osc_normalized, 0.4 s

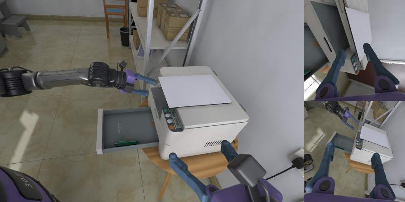R 397 -314 466, 61 67 -43, 75 -66 4, 100. L 650 -28 318, 71 -56 -43, 31 -31 90, 49. Camera 211 -289 745, 63 34 -70, 55 -83 10

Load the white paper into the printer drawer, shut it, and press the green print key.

[0.000, 0.000, 0.000, 0.000, 0.000, 0.000, -1.00, 0.116, -0.092, -0.087, -0.054, -0.055, 0.011, 0.21]
